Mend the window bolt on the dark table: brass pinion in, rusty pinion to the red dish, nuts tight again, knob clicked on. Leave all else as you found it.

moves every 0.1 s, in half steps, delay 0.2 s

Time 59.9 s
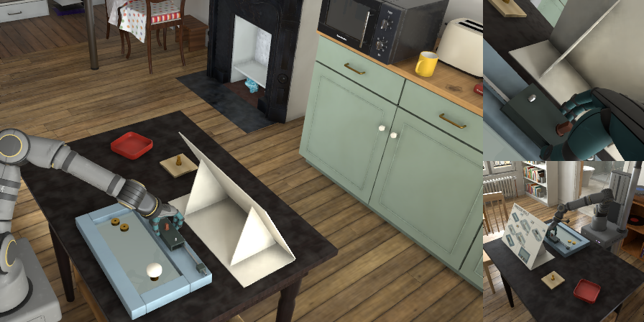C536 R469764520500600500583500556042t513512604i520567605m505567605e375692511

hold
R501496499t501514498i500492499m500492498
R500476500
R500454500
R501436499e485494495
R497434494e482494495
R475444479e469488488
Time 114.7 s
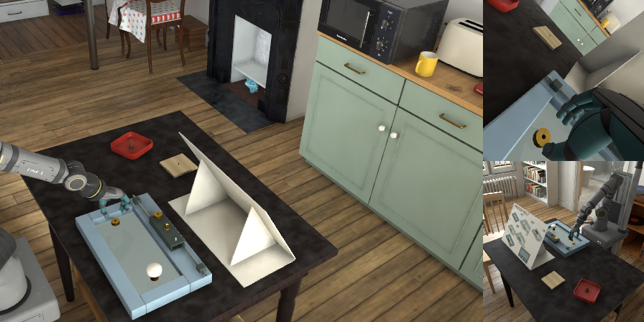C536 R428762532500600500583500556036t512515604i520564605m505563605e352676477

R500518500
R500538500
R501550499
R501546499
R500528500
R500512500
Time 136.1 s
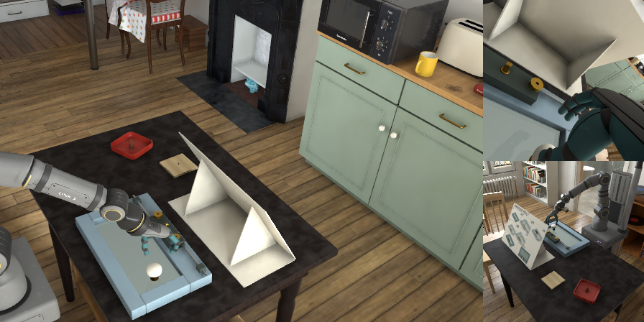C536 R466755486499600500594501533053t513506604i520572606m505572605e373674468

R492502480500466497500
hold
hold
hold
R501520501
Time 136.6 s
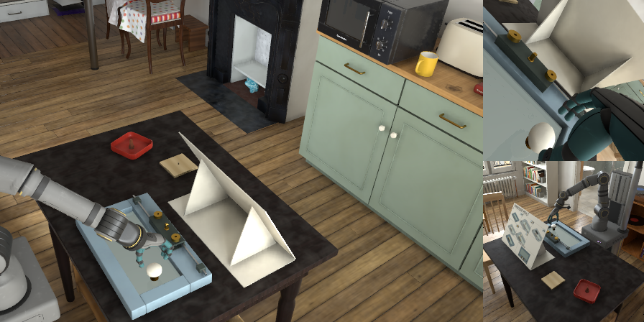C536 R464756482501600500583500556053t513506604i520572606m505572605e374674467

R503538500500498503500
R501548499
R501542499
R500526500
hold
hold
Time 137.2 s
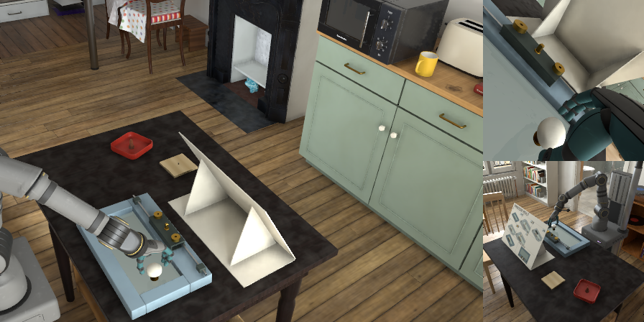C536 R464764481499600500582501557053t513506604i520572606m505572605e379675468

hold
Rt500504500i500498500m500497500
Rt500506500i500496500m500495500
Ri500496500
Rt500505500i500495500m500495500
Rt500504500i500495500m500495500
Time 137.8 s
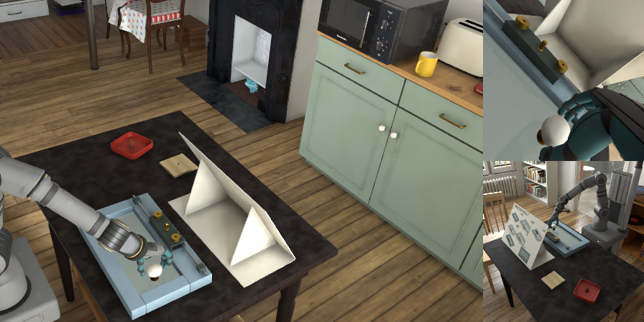C536 R464764482499600500582501557045t513511604i520569606m505568605e379675468

Rt500504500i500495500m500495500
Rt500504500i500495500m500496500
Rt500504500i500494500m500501500
Ri500497500m500498500
Rt501516497i499492498m500492498
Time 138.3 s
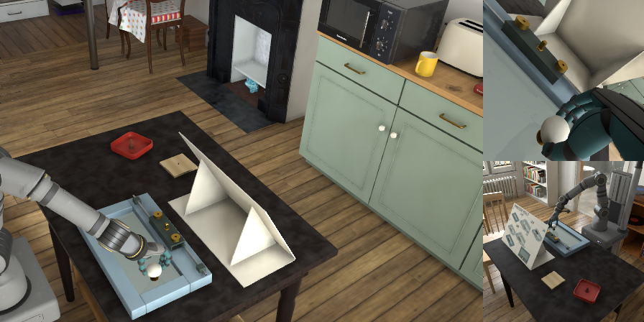C536 R464764482499600500582500557036t513515605i520563606m505564605e379675468

Rt502523494i498489497m500489497
hold
R500496500t502523494i499487497m500489497
R501472499m500488497
R501444501
R503418503m500489497
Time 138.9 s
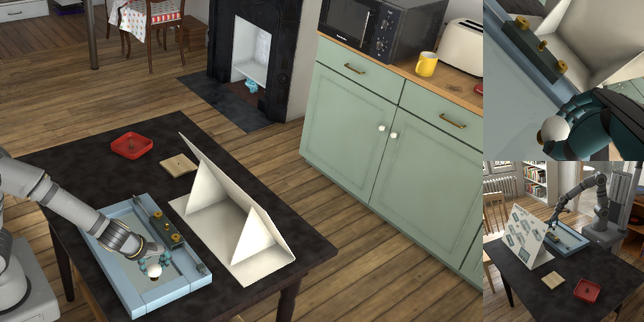C536 R464764482499600500582501557032t513517604i520562605m505562605e378675468

R502410511t502524492m500488496
R505426541t502528491i498486497m500487496
R508450574500500500500t503530489i497484496m500485495
R511474601t503531488
R514488612i497483495
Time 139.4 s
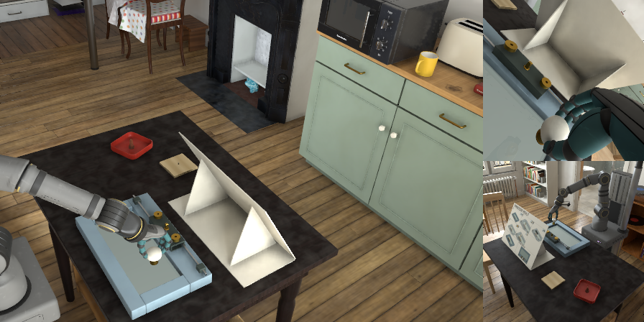C536 R465747486499600500582501557031t513517604i521561605m505562605e371674467

R512494617t503531489m500484494
R512496614
R510496599
R509498581
R506498548
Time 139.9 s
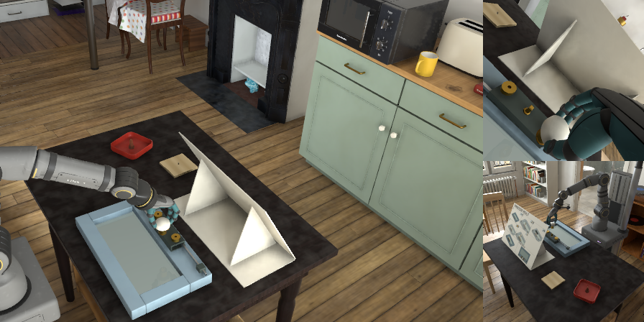C536 R468745511499600499583501556031t513518604i520561605m506562605e377675472

R503500521501500499500
hold
hold
hold
hold
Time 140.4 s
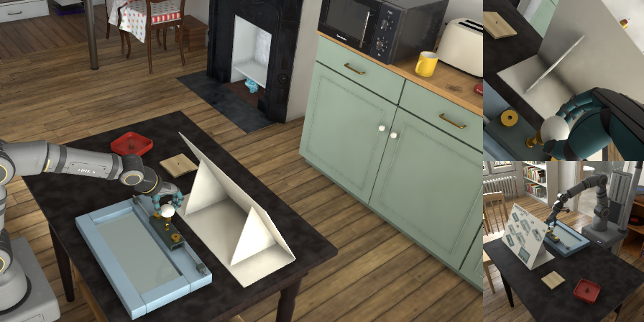C536 R469745520500600500583500556031t513518604i520561605m506562605e380676473

hold
hold
R501498499
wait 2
R499512499496500498500t504531488m499484494
R497524500492500497500
R499528501
R500524500
